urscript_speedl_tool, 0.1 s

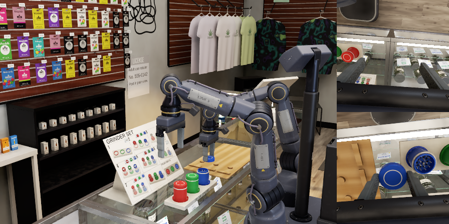R 189 625 1711, 0 100 0, -55 1 -84, 55. L 8 424 1239, 0 100 0, -55 0 -83, 110. Base. Camera 748, 0 23 97, 100 0 0

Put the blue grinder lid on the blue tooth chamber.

speedl(in_tool([0.023, 0.189, 0.023, 0.00, 0.00, 0.00]), a=5) # right
rq_move(149) # right
speedl(in_tool([0.000, 0.006, 0.002, 0.00, 0.00, 0.00]), a=5) # left
rq_move(0) # left
set_base([0.000, 0.000, 0.00])
